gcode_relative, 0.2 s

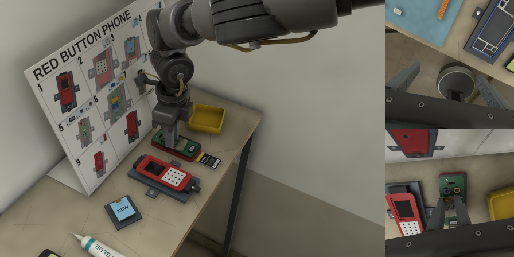R 574 -381 36, 0 0 -100, -8 -100 0, 20. L 571 224 117, 0 0 -100, 0 -100 0, 110. Base. Camera 386 209 654, 17 -71 -69, -96 -26 4

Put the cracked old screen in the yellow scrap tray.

G4 P0
